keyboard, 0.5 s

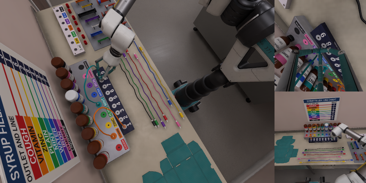R -160 693 273, -47 85 -25, 76 24 -61, 8, tips 0 -11 198, 6 2 198, -12 7 199. Base. Camera 784, 6 96 26, 100 -7 0

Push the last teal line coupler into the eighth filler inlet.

> a1 f13 w1 i1 l2 x8
